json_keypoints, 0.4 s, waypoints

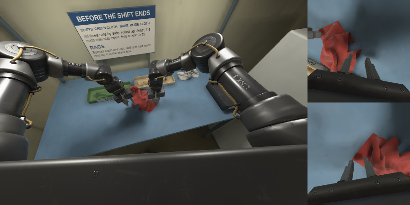R 535 -38 40, 0 0 -100, -15 99 0, 30. L 518 144 58, 5 -24 -97, -28 93 -25, 39. Base. Head -3 57. Camera 119 -3 672, 54 -3 -84, -5 -100 0
{"right": {"points": [535.0, -38.4, 160.0, 538.7, -62.6, 39.9, 531.1, -13.2, 40.1]}, "left": {"points": [511.8, 173.3, 174.7, 510.0, 171.4, 51.2, 526.1, 117.0, 65.7]}, "base": [0.0, 0.0, 0.000], "head": [-0.051, 1.001]}

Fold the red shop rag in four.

{"right": {"points": [535.5, -34.0, 133.0, 538.5, -59.5, 13.1, 533.9, -9.7, 12.8]}, "left": {"points": [511.2, 148.3, 138.7, 507.8, 155.5, 15.5, 530.1, 102.4, 25.7]}}
